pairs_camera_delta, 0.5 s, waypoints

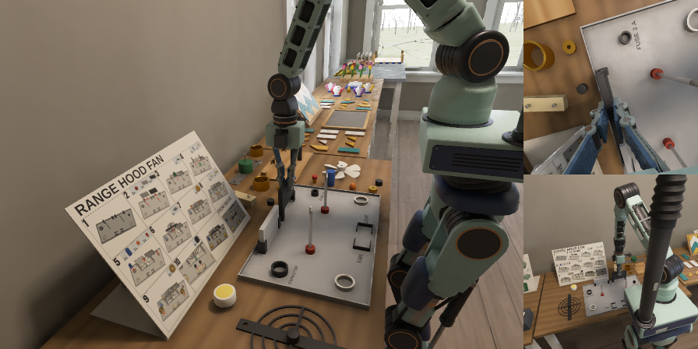R 71 26 942, 5 90 44, 93 11 -34, 11. Base. Camera 535, -5 -90 -44

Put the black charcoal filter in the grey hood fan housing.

position x=+0 y=+11 z=+5 rotation rx=+0.0 ry=-0.1 rz=+0.3 grip=-11 | base forward=+0 left=+0 turn_left=+0.0
